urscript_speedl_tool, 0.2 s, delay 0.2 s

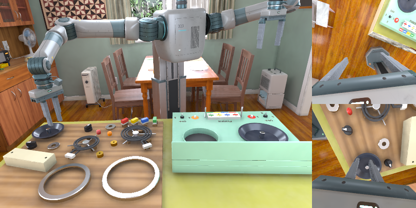R -494 429 845, 0 100 0, -50 0 -87, 38. L 572 177 1095, 0 100 0, -89 0 -46, 128. Base. Camera 507, -2 40 92, 100 5 0

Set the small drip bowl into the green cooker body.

speedl(in_tool([-0.058, 0.032, 0.013, 0.00, 0.00, 0.00]), a=5) # right
rq_move(180) # right
speedl(in_tool([0.000, 0.000, 0.000, 0.00, 0.00, 0.00]), a=5) # left
rq_move(0) # left
set_base([0.000, 0.000, 0.00])
